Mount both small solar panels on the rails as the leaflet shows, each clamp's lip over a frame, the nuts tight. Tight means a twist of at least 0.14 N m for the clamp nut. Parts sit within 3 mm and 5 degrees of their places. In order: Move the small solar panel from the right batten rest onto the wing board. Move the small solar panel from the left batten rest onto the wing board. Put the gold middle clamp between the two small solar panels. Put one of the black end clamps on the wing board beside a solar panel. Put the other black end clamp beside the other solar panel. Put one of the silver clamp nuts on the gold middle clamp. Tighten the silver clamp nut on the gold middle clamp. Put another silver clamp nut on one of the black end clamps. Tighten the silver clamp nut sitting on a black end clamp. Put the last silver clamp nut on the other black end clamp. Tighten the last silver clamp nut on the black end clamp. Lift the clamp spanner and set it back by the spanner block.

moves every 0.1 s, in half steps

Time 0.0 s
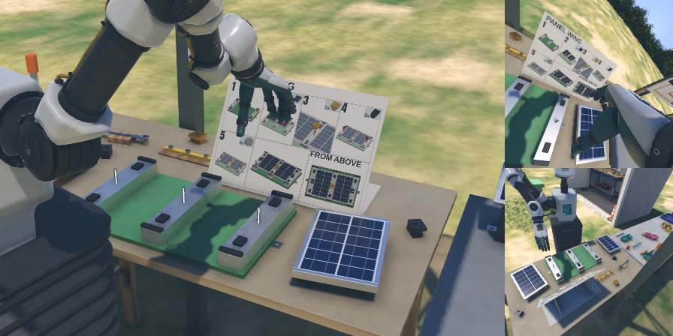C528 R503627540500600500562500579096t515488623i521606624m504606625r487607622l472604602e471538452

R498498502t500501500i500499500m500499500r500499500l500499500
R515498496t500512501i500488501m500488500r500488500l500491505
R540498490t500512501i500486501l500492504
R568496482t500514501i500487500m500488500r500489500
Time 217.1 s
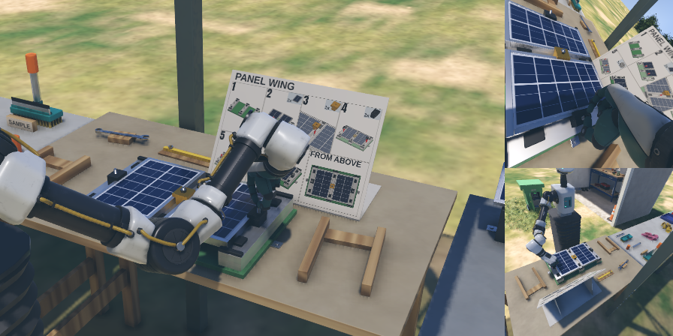C528 R505681546500600500468500595003t517533607i520557608m506545562r490543556l478542551e462655471

R496508499
R498506500
R498508500
R498508500
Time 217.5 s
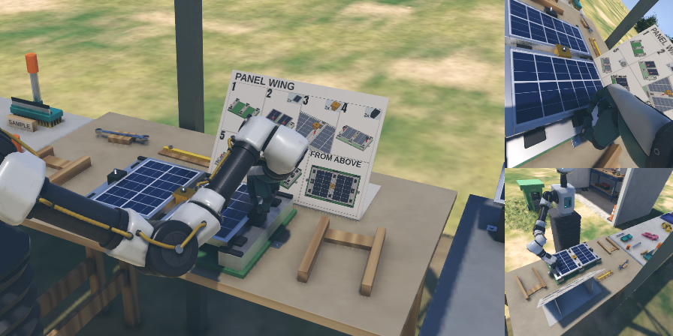C528 R505683546500600500468500595002t517533607i520556608m506545562r490543556l478542551e461656471

R496506499
hold
R498496500
hold
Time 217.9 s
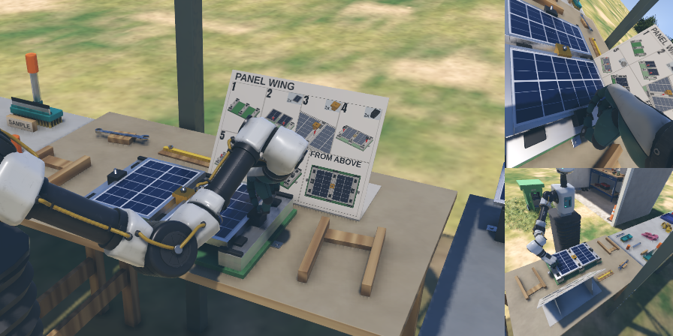C528 R505683546500600500468500595002t517533607i520557608m506545562r490543556l478542551e461656471

Rt501506497i500493496
hold
hold
hold
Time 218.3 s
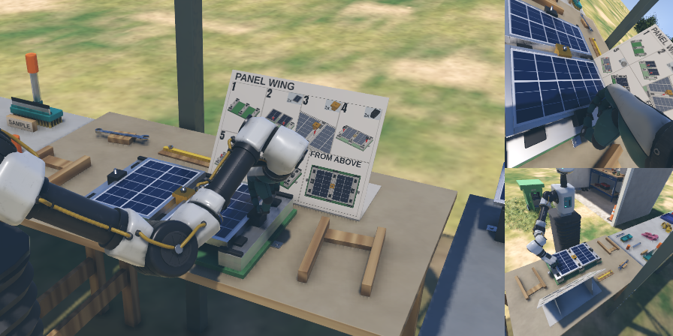C528 R505683546500600500468500595003t517533607i518557608m506545562r490543556l478542551e461656471

R498498500500544500500
R498498500500586500500t501507496i502492495
R496498497500610500500
R496498497500614500500
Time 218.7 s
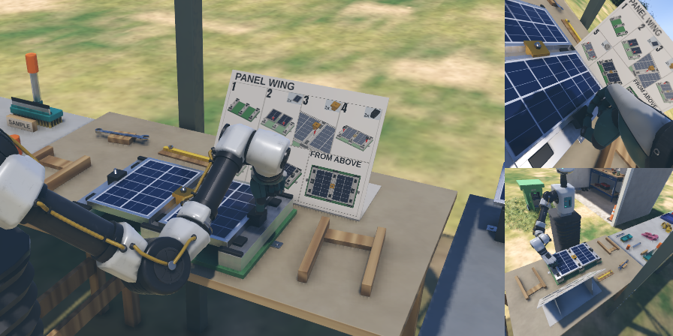C528 R505683546500600500503500600003t518533607i519557608m506545562r490543556l478542551e457663465

R496498497500620500500
R496498497500624498500
R496498499500624498500
R494498499500624500500
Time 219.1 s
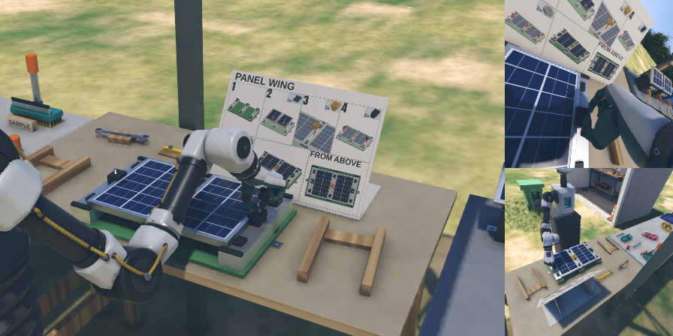C528 R506683546500600500581500559003t518533607i519557608m506545562r490543556l478542551e443671474

R494498499500624500500
R494498499498622500500t501506497i501493496
R494498499498592498500t500503498i500497498
R496498501498548498500t500499500i500501500
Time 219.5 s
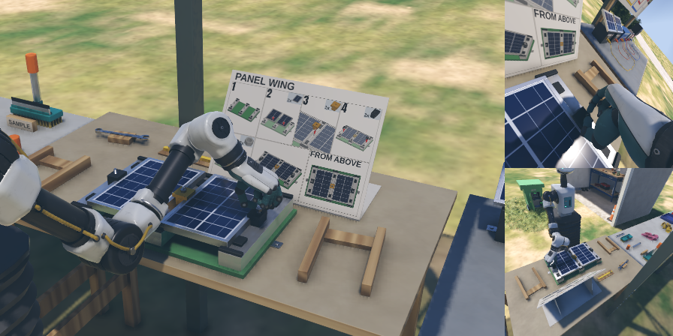C528 R505683545500600501599500487002t517534607i519557608m506545562r490543556l478542551e434668491

Rt501497500i500502500
Rt501494502i500505500
R496496497500468500500t500496500i499507500m500499504r500498502l500499502
R496496497500422500500t500499500i499505500m500499506r500498506l500499503
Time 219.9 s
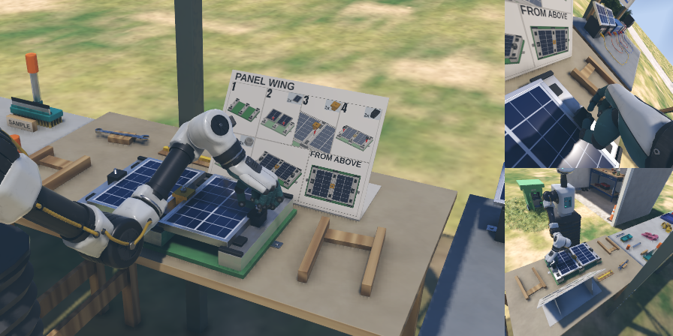C528 R505683546500600500598500482008t518529607i519560608m506545562r490543556l478542551e434668491

R499498496500388500500m500500506r500500505l500499503
R501496496500380500500i499500500m500500506r500499503l501498504
R498496498500378500500m500500505r500500502
R498496502502380500500m500499504r500500502l501499503
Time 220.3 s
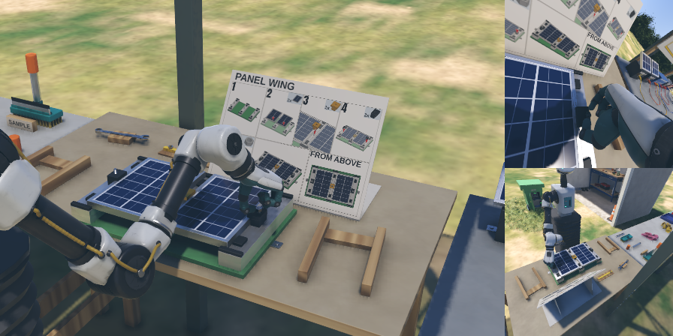C528 R505684545500600499580500560010t518529607i518564608m506544571r490541562l479539556e443672474

R496496501502380500500m500499503r500500502
R496494501502384500500r500500502l500500502
R496496499502384502500r500500502
R498496502502386502500r500500502
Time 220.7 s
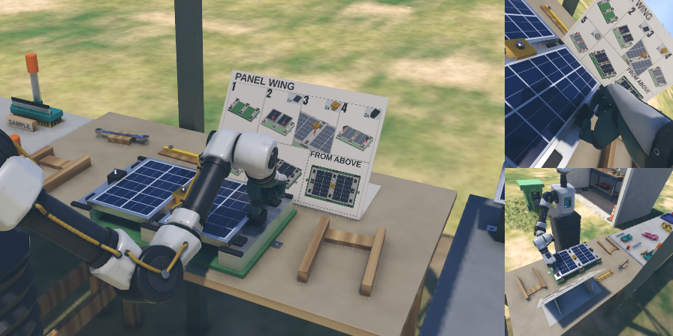C528 R505684545501600499513501599009t518529607i518564608m507543574r490541564l479539559e457663464

R498496500504402503500t500505500i501494500r500499502l500500501
R498498502504442503500
R498498500502478500500i501494499
R496498497500496500500t500502499i500499499
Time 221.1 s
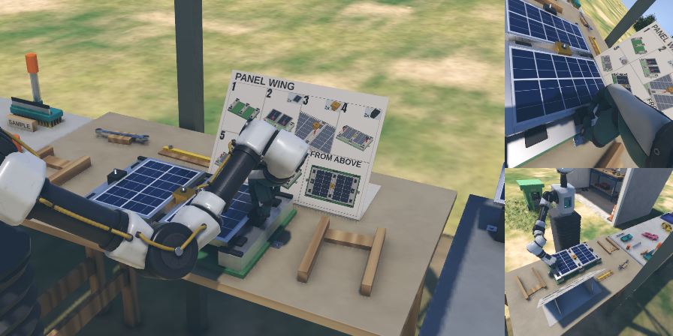C528 R505685546500600500469500595003t518533607i518559608m507543574r490540566l479539560e461657470

Rt500500498i500498498r500500499
Rt500502497i500495497m500500497r500500497l501501498
R498496500500516500500t500504497i501492496
R498496498498556500500m500500497r500500497l501500497
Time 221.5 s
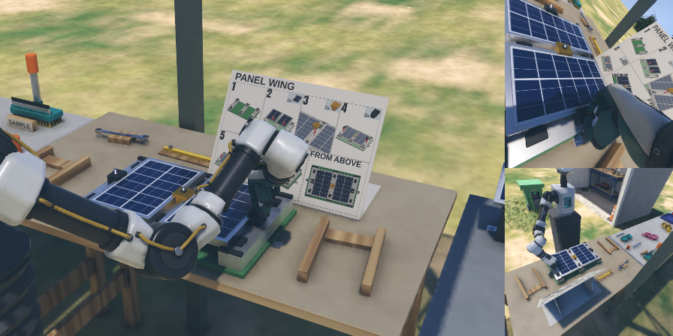C528 R505685546500600500471500596002t518534605i518558607m507543572r490540564l479540558e461657469

R497496495498592500500t501505498m500500497r500500497l500500497
R497496495500610498500i501493497m500500497r500500497
R496496497502614498500m500500497r500500497l500500498
R496496497500616498500m500500497r500500497l500501498
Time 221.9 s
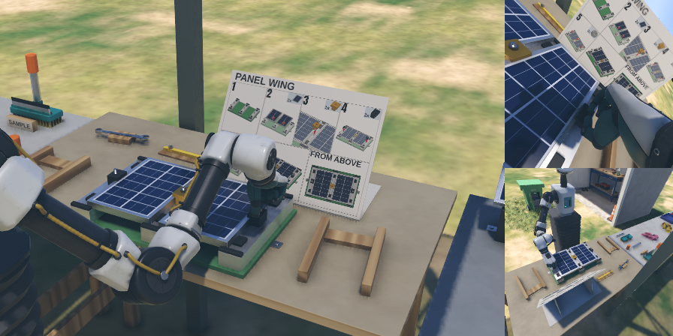C528 R505685546500600500528500596001t518535605i518558608m507543569r490540561l479540555e453667464

R494496499500618500500
R494496499498620500500m500500497r500501498l500501498
R494496499498622498500
R494496499498622498500
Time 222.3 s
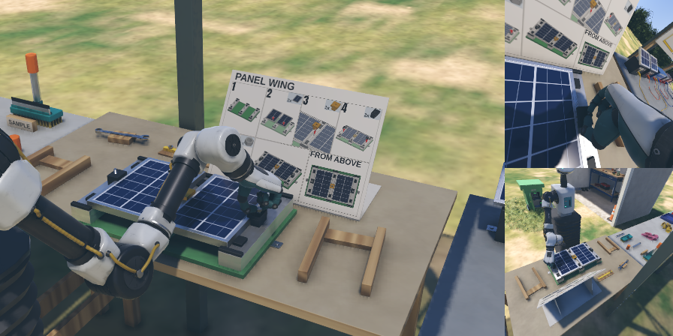C528 R505685545499600501593500537001t518535605i518558608m507543565r491541558l479541553e439672479

R494496501498618498500t500504499i501494497m500501499r500501499l500501499
R494496501498580500500t500501500i500498499m500501500r500500499l500500499
R496496501498538500500t500499500i500501500m500500501r500500501l500500501
R496496499t501497500i500503500r500499501
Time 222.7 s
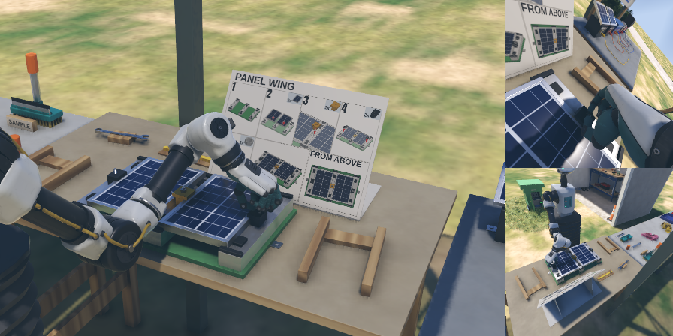C528 R505685545500600501598500481002t518534606i518559608m507544565r491541557l478541552e434668492

R496494499498498500500t501495500i500504500l500500501
R496496499498458500500t500496500
R498496500500414500500t500499500i500503500
R501498496500384500500m500500504r500500502l500500502
